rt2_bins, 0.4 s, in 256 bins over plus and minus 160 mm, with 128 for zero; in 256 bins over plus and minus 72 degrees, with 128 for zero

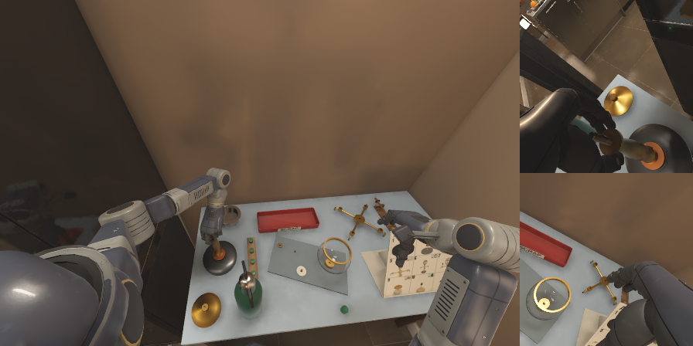R 463 -232 423, 0 0 -100, 98 20 0, 96, tips 15 -12 123, 21 106 124, 4 106 125, -13 107 122, -28 104 102. L 425 321 220, 2 0 -100, 100 9 2, 29, tips 16 -23 124, 23 -66 125, 6 -66 125, -10 -43 56, -22 -42 51. Base. Head 18 43. Camera 113 26 908, 70 22 -68, 30 -95 0

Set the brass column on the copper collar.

0 128 128 128 128 128 128 0 128 128 128 128 128 128 128 128 128 128 128 128 128 128 128 129 128 130 128 129 128 155 128 141 130 129 120 129 128 120 129 128 128 128 128 128 128 128 128 128 128 128
